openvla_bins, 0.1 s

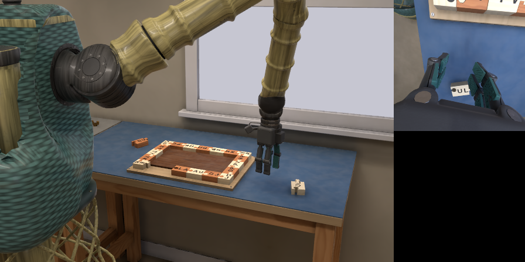R 243 119 1475, 0 94 33, 59 -27 76, 55. Base. Camera 678, -1 -95 -33

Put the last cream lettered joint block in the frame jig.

138 129 125 128 155 137 126 128 128 128
